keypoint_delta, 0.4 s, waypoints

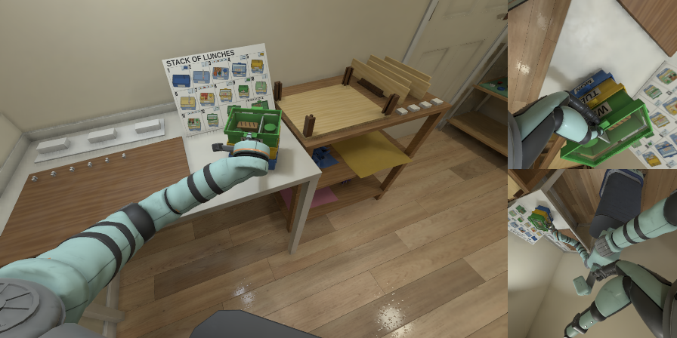R 457 -60 -127, -69 -41 59, -59 80 -13, 81, tips 13 -10 103, 18 89 104, 3 90 105. L -26 406 487, -4 -5 100, -11 -99 -5, 0, tips 11 -31 104, 18 -42 105, 5 -44 104. Base. Head 16 42. Camera 570, -3 75 66, 100 4 0

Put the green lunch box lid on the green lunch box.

R500500500 L500494502500512502500512500t504478490i499512495m500506497 B500500500
